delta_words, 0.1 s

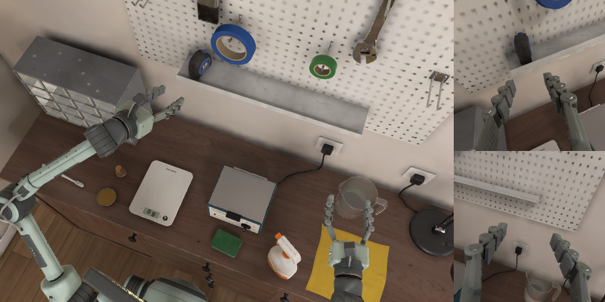R 308 1002 318, 15 9 98, 99 1 -15, 78. L -156 930 591, 52 43 74, 81 0 -58, 52. Camera 1442, 0 91 42, 100 0 0

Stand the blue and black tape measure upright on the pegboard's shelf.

R right 0 tipaway 0 L left 1 near 2 tipaway 0
